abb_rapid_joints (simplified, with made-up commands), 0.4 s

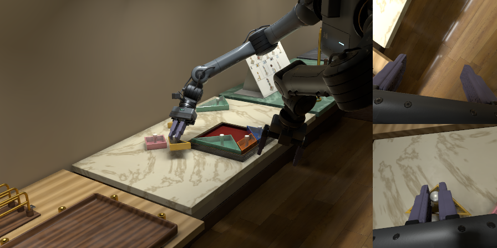R joints 36 50 -55 61 -41 26 -152, 570 -328 87, 42 68 -60, 85 -52 0, 17. L joints 76 57 -107 141 -52 -31 -131, 281 133 199, 15 -35 -93, -92 30 -27, 94. Torso joints 544. Base. Camera 591 1323 770, -4 -93 -36, -100 6 -4
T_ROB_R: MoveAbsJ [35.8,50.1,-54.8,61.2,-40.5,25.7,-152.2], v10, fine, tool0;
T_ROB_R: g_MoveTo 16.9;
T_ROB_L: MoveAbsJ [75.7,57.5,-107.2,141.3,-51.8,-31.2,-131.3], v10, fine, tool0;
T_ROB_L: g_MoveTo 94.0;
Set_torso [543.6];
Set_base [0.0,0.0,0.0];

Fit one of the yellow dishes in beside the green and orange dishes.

T_ROB_R: MoveAbsJ [16.7,62.8,-41.7,88.3,-26.3,10.8,-133.5], v300, fine, tool0;
T_ROB_R: g_MoveTo 0.5;
Set_base [0.1,0.1,0.0];
